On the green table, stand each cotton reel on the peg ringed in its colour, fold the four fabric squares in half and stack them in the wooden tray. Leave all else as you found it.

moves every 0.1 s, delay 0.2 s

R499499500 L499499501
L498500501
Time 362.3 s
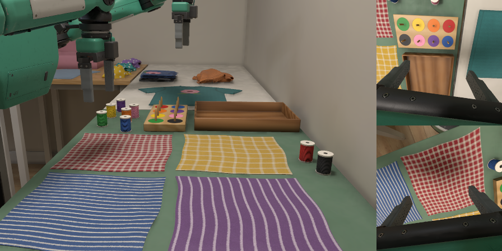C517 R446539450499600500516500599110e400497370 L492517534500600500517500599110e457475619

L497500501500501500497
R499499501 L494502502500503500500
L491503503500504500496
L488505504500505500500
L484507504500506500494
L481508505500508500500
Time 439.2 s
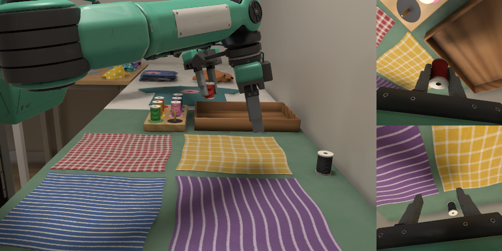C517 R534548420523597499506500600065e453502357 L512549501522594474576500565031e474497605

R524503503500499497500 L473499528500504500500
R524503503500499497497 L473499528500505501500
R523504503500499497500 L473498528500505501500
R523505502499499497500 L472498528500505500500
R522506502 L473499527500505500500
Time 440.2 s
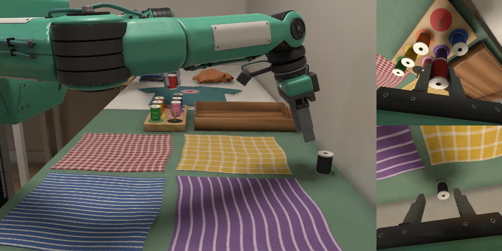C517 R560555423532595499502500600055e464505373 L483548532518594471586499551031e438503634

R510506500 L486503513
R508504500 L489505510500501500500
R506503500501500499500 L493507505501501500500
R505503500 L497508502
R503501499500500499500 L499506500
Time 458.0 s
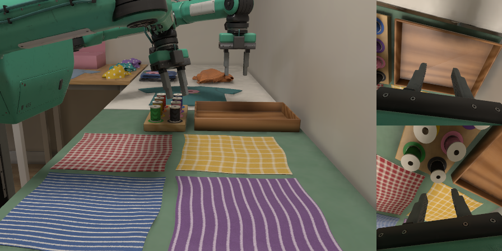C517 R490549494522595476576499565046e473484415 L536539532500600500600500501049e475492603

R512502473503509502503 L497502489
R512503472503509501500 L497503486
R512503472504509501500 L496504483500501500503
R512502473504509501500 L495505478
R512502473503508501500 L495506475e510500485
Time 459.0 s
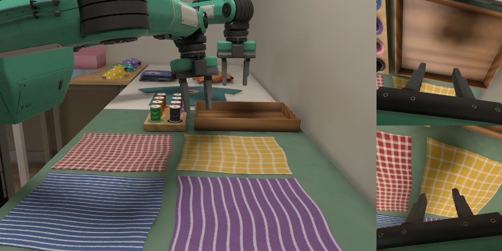C517 R504552465510598484593496537049e468490386 L532545515500600500600500499052e481493593

R511503474504508501500 L495507473
R512502473504509501500 L494507473500501500500
R512502473504509502500 L494507473
R512502474504509501500 L495507473500501500500e509503479
R512502474503509501500 L495507473500501499503e509501477
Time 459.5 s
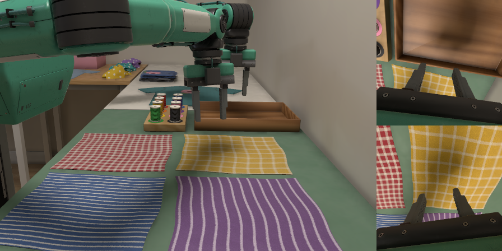C517 R511554449505599490598497520052e463494374 L530549500500600500600500497052e487494583

R512502474503508501500 L495507473500501499500e508502478
R512503474503508501500 L495508474e508504477
R511504475503508501500 L495510475500501500500
R510506477503507501500 L495513478
R507513483503505501500 L496518484
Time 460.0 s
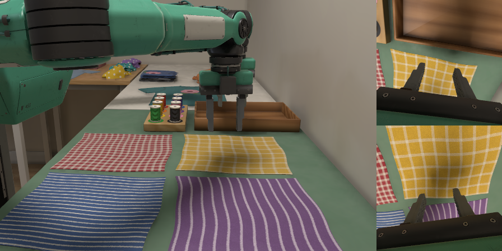C517 R518556435502600496600499503052e458497365 L527554485500600500600500495055e491495571

R504520490502504500500 L497521490499501500500
R502521496 L499521496
R501519499 L499518500
R500515500 L499514500
R499511501 L499511500
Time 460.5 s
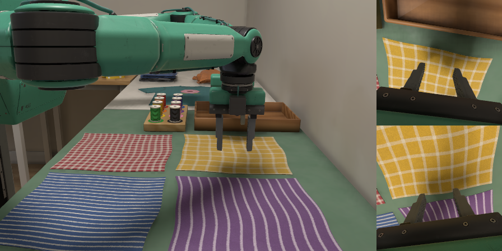C517 R522565427500600500600500494052e456503361 L526564477500600500600500494055e493501564

R499508501 L499507500e501501496
R499504500e502501503 L499504501e501501497
R499501500 Le501501497
hold
hold
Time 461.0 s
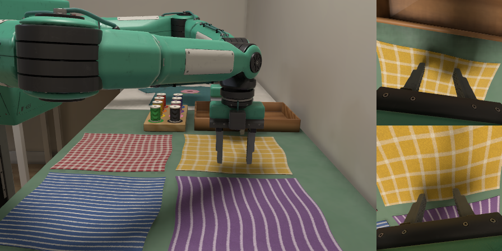C517 R522571427500600500600500494052e456506361 L526570477500600500600500494055e493504564

hold
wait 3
R499498501 L499499501
hold
R499499501
hold
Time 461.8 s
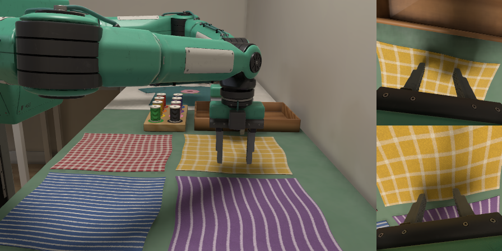C517 R522571427500600500600500494052e456505361 L526570477500600500600500494055e493503564

hold
R499501500 L499502501
R499505500 L499505501
R500508500 L499508500
R500509501 L499509500
R499507501 L499507500
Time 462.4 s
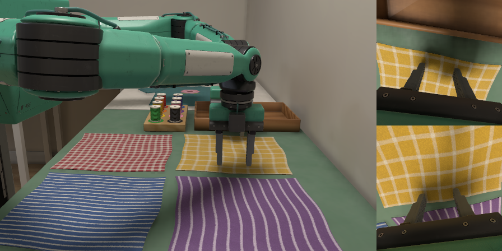C517 R522573427500600500600500494052e456506361 L526572477500600500600500494055e493504564

R499504500 L499504501
R499503500
hold
hold
hold
hold
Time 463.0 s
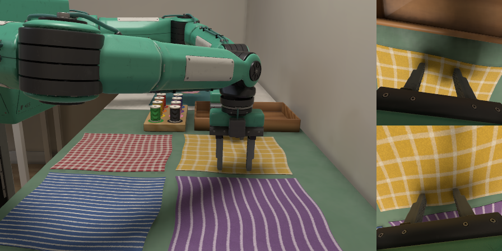C517 R523575427500600500600500494052e457507362 L525574477500600499600500494055e493506564

L499502500
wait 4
R499502500500500500494 L499502501500500500492
hold
hold
hold
R499503500500500500493 L500502500500500500492
hold
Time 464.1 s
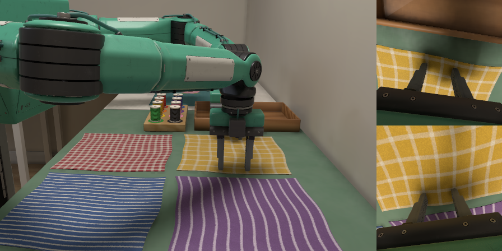C517 R522575427500600500600500494047e457507362 L525574477500600500600500494047e493506564

hold
R499502500
R499502500500500500492 L499502500500500500493
hold
R500503500
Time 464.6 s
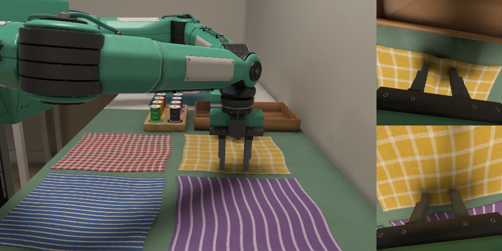C517 R522575427500600500600500494041e457507362 L525574477500600500600500494040e493506564

hold
R499502500500500500493 L499502501500500500493
hold
hold
R499503500
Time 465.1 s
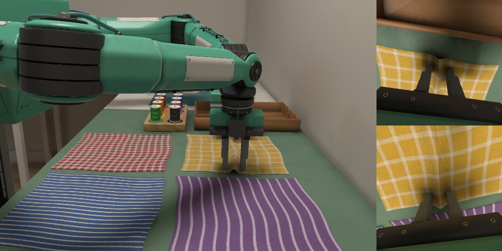C517 R522575427500600500600500494027e457507362 L525574477500600500600500494028e493506564

R499503500500500500493 L500502500500500500493
hold
R500502500 L499502501500500500497
hold
R499503500500500500492 L499503501500500500494
hold
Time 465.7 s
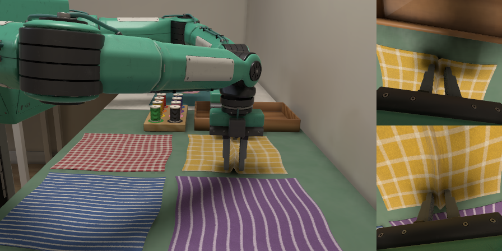C517 R522575427500600500600500494021e457507362 L525574477500600500600500494019e493506564

R499502500 L499502500
hold
R499503500500501500495 L499502501500500500495
hold
R499502500500500500497 L500502501500500500497
hold
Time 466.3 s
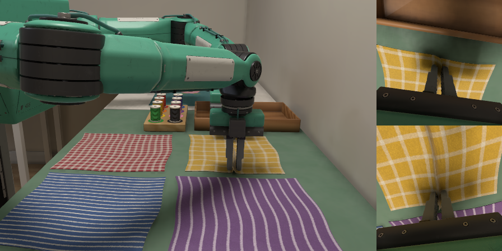C517 R522575427500600500600500494008e457507362 L525574477500600500600500494008e493506564

hold
R499503500
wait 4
R499502500
hold
R499503500
hold
hold
R499502500
hold
R499503500
hold
hold
hold
R499502500
hold
hold
R499503500
hold
hold
hold
R499502500
hold
R499503500
hold
hold
R499502500
hold
R499503500
hold
hold
hold
R499502500
hold
hold
R499503500
hold
hold
hold
R499502500
hold
R499503500
hold
hold
R499502500
hold
R499503500
hold
hold
hold
R499502500
hold
hold
R499500500 L500500500
R499497500 L500498500
R499492500 L500492501
R499486500 L499485501
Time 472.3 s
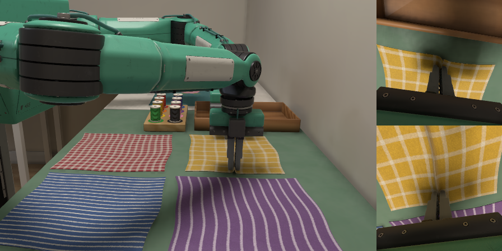C517 R522575427500600500600500494003e457507362 L525574477500600500600500494003e493506564

R499480500 L498480500
R499477500 L498478500
R499476501 L499477501
R498476501 L500475501
R499475500 L499475500
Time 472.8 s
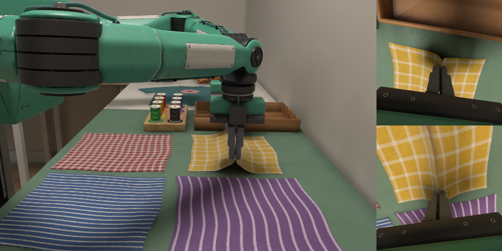C517 R523567427500600500600500494003e456504361 L525566477500600500600500494003e493502564

R499476500 L499476500e499486498
R499476500 L499476500
R499475500 L499475500
R499475500 L499475500
R499476501 L499476501
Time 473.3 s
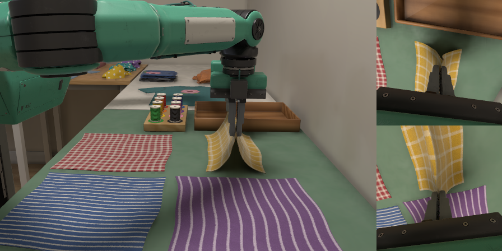C517 R523554427500600500600500494003e456498362 L526553477500600500600500494003e492495565

R498477501 L499477501
R499477500 L499477500
R499480500 L499480500
R499484500 L499484500
R499489500 L499490500
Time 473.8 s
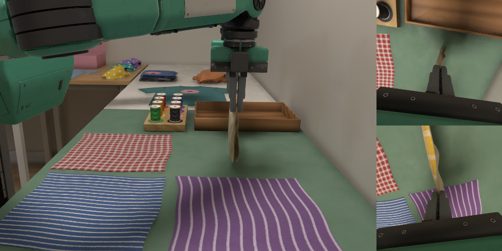C517 R522541427500600500600500494003e456492362 L526540477500600500600500494003e492490564

R499493501 L499493500
R499497501
hold
hold
hold
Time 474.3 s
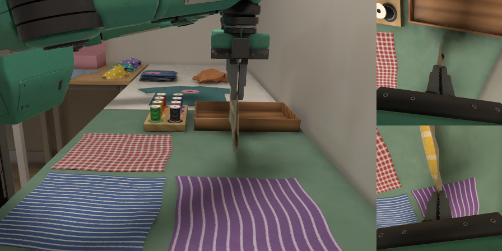C517 R523536427500600500600500494003e455490363 L526535477500600500600500494003e491487564

hold
R498500500
hold
hold
hold
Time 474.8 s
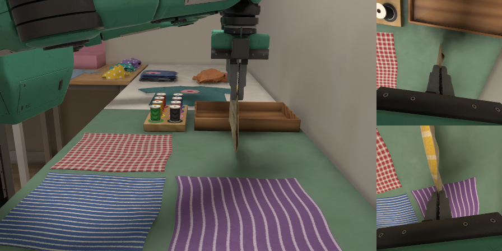C517 R522536427500600500600500494003e455490363 L526535477500600500600500494003e491487564

hold
hold
hold
hold
hold
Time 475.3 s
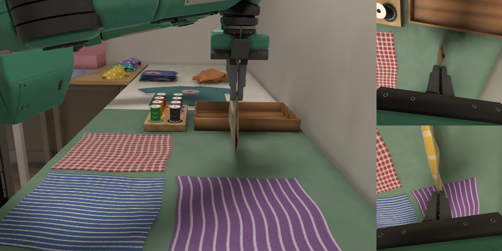C517 R522536427500600500600500494003e455490363 L526535477500600500600500494003e491487564

hold
hold
hold
R499498501 L499499501
R499498502 L500499502500501500500
R498498503500501500500 L500499504500502500500
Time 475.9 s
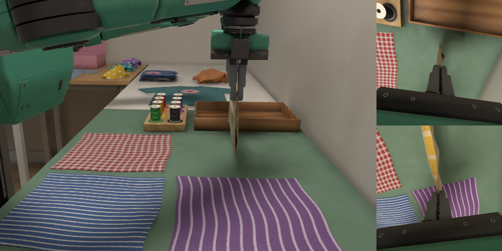C517 R522536427500600500600500494003e455490363 L526535477500600500600500494003e491487564

R498498504500502500500 L501499505501502501500
R498497506500503500500 L502498506501502501500e499498501
R497497508500503501500 L502497507500503501500
R496496509500504501500 L503496509500504501500
R497496511500504501500 L504497510501504501500
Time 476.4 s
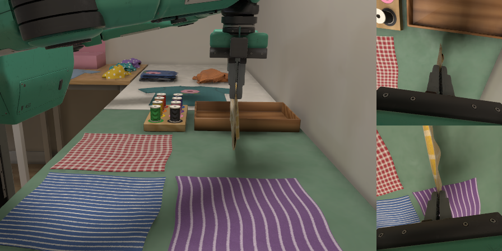C517 R522535429500600500600500491003e456489364 L527535479499600501600501491003e491487565

R496496512500505502500 L504496511502505501500
R496496514501505502500e505495510 L505496512502506501500
R495495516501506502500e505496510 L506495514501506502500
R495494517500507502500e507497513 L506495515501506502500
R495495519501507502500 L507495516502507502500
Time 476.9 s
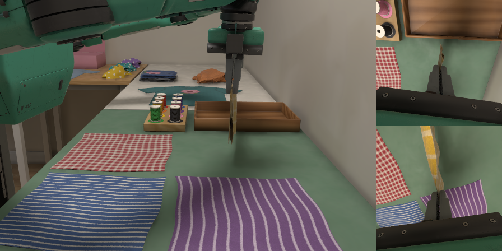C517 R521534435496600501598504483003e458488368 L529533484497600503598504482003e491487567

R494495520501508502500 L508495517502508502500
R493496522501509503500 L509495517502509502500
R494495524502510503500 L509495519503510502500
R494496526502510503500 L510496519504511503500
R493497526502511504500 L510496518503511503500
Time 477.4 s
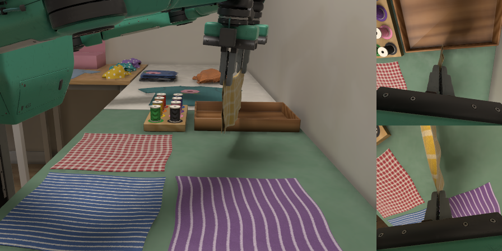C517 R518531446492600503594508468003e462486374 L534531493493600507594509468003e490487569

R492498526502511504500 L510497517503511502500e500496497
R492498527502511503500 L510498518504512502500e499491496
R493498527503512503500 L510498517504512502500e499490495
R493499527503512503500 L510499516504512502500e500492494
R494500527503511503500 L510499515504512502500e500491493
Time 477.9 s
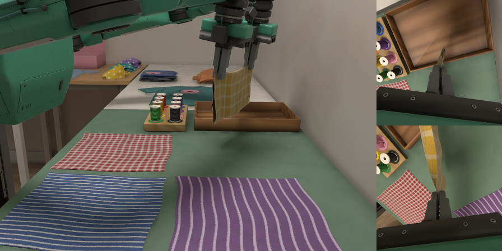C517 R515530461487599509585516449003e465486383 L541530503490598515584516449003e489484569

R494499528503511503500 L510499515504512502500e499490493
R494499528503512502500 L509499515505512502500e499493493
R494499528503512502500 L508498515505512501500
R494498528504512503500 L508498514504512501500
R495499529504511503500 L508499514504512501500
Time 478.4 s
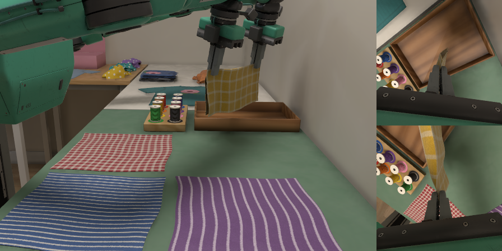C517 R512530477484597518570523433003e468486390 L547530512490596525570524432003e488479567

R496499530504511502500 L508500514505512501500
R495499530504512501500 L508499513505512501500
R495499530504512502500 L507498512504512501500
R496499530504512502500 L507498512504512500500
R497499530504512501500 L507499513505512500500
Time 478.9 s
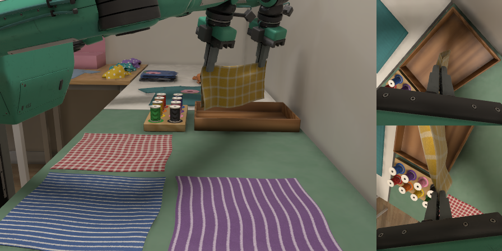C517 R511530493485595528552531421003e471487398 L553530520495594534551532420003e488479567

R498499529504512501500 L506499512505512500500
R498499530504512501500 L506499511504512500500
R498499531504512501500 L505498512504512500500e499497502
R499499531504511501500 L504498512504512501500e498497503
R500499530504511501500 L505498511504512500500e499499503
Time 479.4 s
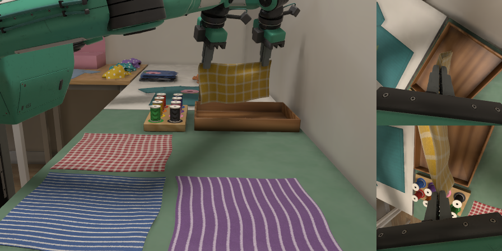C517 R510530510490592537531539413003e472487407 L557530527503591542532539414003e488479569

R500499529504512500500 L505499510504512500500e499500504
R500499529504511500500 L503499509504511500500
R500499527504510500500 L502500509503510500500
R501501524504510500500 L502501508503510500500
R501505521503508500500 L502505507503509500500
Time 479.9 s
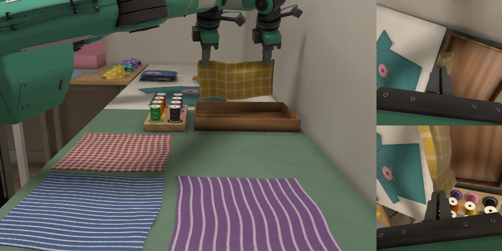C517 R510530528497589545511545412003e473487418 L560530533513587547511546412003e486477573

R500509517503507500500 L501508505503507500500
R500512511503505500500 L500512504503504500500
R500513506502503500500 L500514502502503499500
R499513502502501499500 L499514500
R498512500 L499511499501500500500
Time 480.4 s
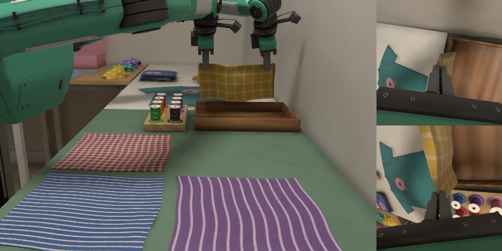C517 R512535539504586550498550414003e474489425 L562535538520585550498551414003e485479577

R499510499501500500500 L499509499
R499509499 L499508499501500500500
R499507499501500500500 L498507499
R499505499 L498505499
R499503499 L499502499e502500495
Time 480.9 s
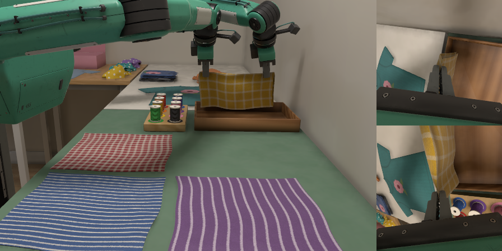C517 R512542540505585552498552415003e474493424 L562541538520584551497552415003e486482577

L499501499501500500500
hold
R499499499
hold
hold
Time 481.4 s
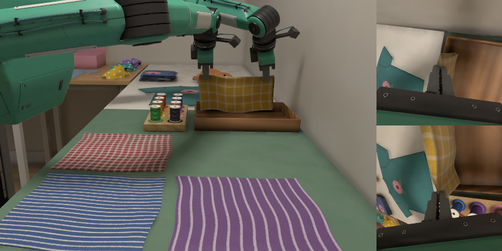C517 R512543540505585552498553415003e474493424 L562543538520583551497553415003e486481576

hold
hold
hold
R498498498
hold
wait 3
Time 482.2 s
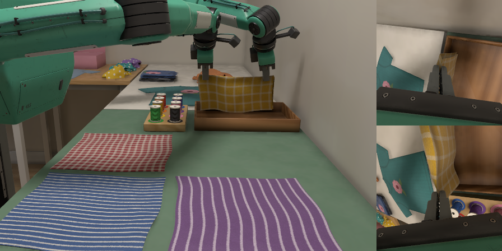C517 R511543539505585553498553415003e474493424 L562543538520583551497553415003e486481576

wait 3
R499499498 L499499498
R499500497 L499500497
R499502495 L499501495
R499503494501500500500 L499502493
R499503492 L498503492
R498505490 L498504490501500499500
R498506488e500503488 L499506488
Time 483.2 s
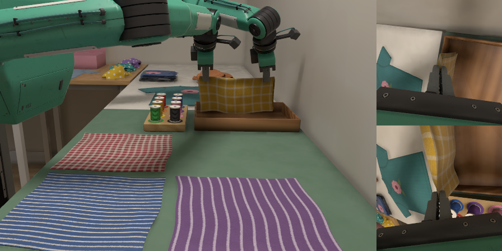C517 R512544538505585553498553415003e474494422 L562544536520583551497553415003e487482575

R499507486501500500500e500503486 L499507487501500500500
R499508486 L499508486
R499509486 L498509486501500500500
R499509487501500500500 L498508487
R499509487 L499508487
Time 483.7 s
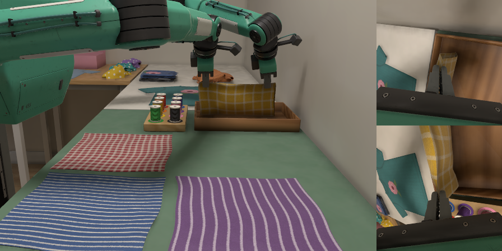C517 R511549531505584554498554416003e475495415 L562548530520583553498554416003e489484570

R498509487 L499509486
R499509487 L499510487
R499510487 L499510488501500500500
R499511488 L499510488
R499511488501500500500 L499510489
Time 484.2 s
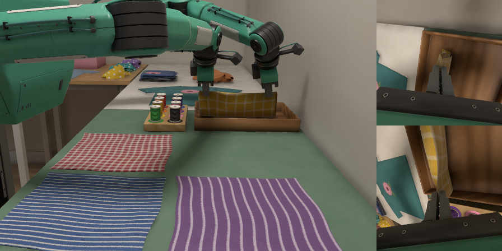C517 R511554524505584555498555416003e474498408 L561554522520582553498555416003e491488564

R498511489 L498510489
R499511489 L498511489
R499512489 L499512489501500500500e503507485
R499512490 L499512489
R499511490501500500500 L499511490
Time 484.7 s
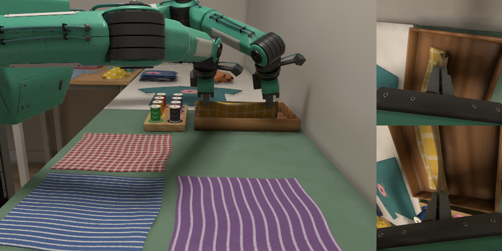C517 R511561518505583555498556417003e474502402 L561560516520582554498555417003e493492558

R499510492 L499510492
R499509493 L499509493501500499500
R499507494501500499500 L499507495
R499506496 L498505496
R499504498 L498503497
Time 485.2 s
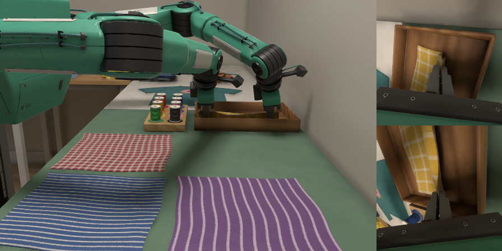C517 R511568514504583556498556417003e473506398 L561567511521581555498557418003e494495552

R499502499 L499502499
R499500499
hold
hold
R498499500500500500515 L499498500501500500515
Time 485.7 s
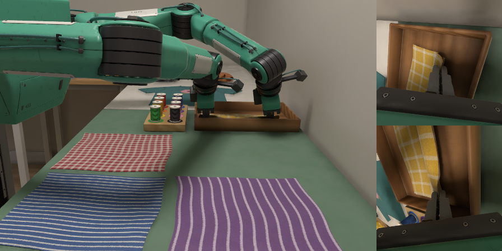C517 R511570512505582557498557418003e473508397 L561569510521581555498557418003e495497551

hold
R499499499 L499499499
hold
hold
R499498498 L499498498
R499497496 L498497496
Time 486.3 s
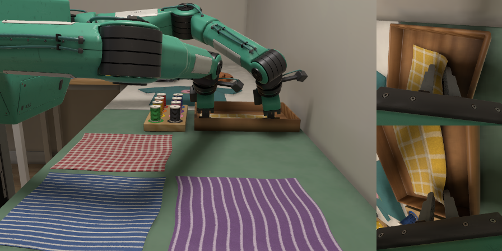C517 R511570512505582557498557418018e472508396 L561569510521580556498557418018e495497550

R499496494500500500503 L498496495500500500503
R499496494 L499495494
R499495493 L499495493
R499493493 L499494493
R498491493 L499491493
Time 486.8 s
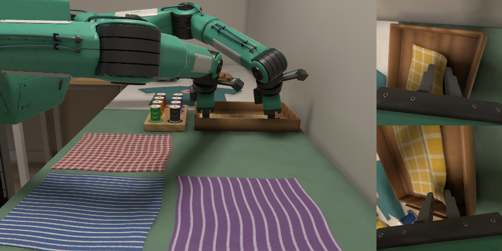C517 R511568510505582557498557418021e472507394 L561568508521580556498557418021e495496548

R498489493 L498488493
R499486493 L498485493
R499483493 L499482493
R499481494 L499480494e499491492
R499479495 L499479495e498490494
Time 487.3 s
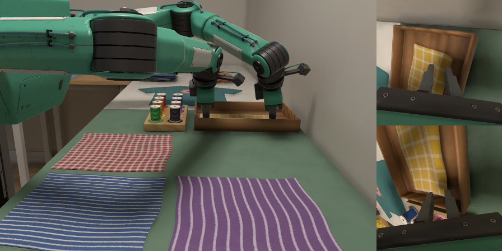C517 R511563506505582557498557418021e471504390 L561562504521580556498557418021e495494546

R499478495 L499479495e499493493
R499480496 L499480496e499494494
R499484496 L499484496e499495494
R498489497 L499489497e499497495
R498494499 L499494499
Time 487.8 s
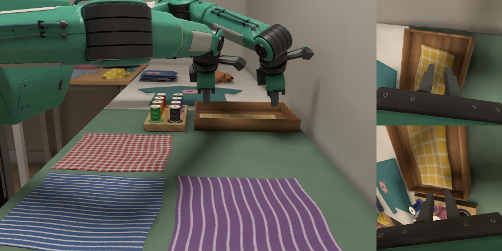C517 R511553503505582557498557418021e470499388 L561553502521580556498557418021e494489544

hold
hold
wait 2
R499500500
R499500501
L499499501
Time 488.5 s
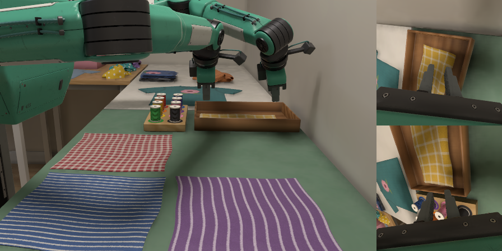C517 R510550503505582557498557418021e469498387 L561550501521580556498558418021e493487543

hold
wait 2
R499499499 L498499500
R498499497500499500500 L497499499499499500500
R496498494499497500500 L495498499499497500500
R494498491499496500500 L494498498498496501500
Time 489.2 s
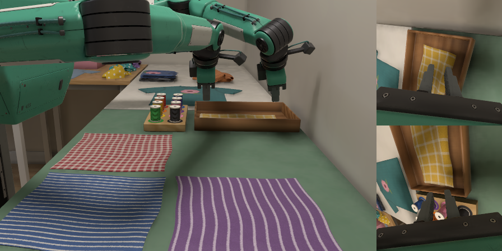C517 R510550503505582557498557418021e469498387 L561550501521580556498558418021e493487544

R492498488498495500500 L492497497498495501500
R491497486497493500503 L491497497498493500503
R490496483497492500500 L489497497497491500500
R489496480496491500503 L487496496496490501500
R487496477496489500500 L484495495496489501500
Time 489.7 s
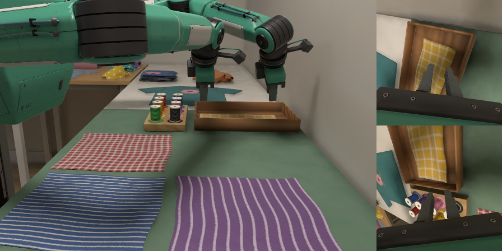C517 R507550498500584554505554416023e468498383 L557549500515582555505555416024e494487544

R485496475496488499503 L482495495495488501505
R485496472495487499500 L480495494494486500500e499493501
R485495470494486499503 L477495493494485500503e497487502
R484495470494485499500 L475495493494485500500e499494505
R483497471494485498500 L474497494494485500500e500501510
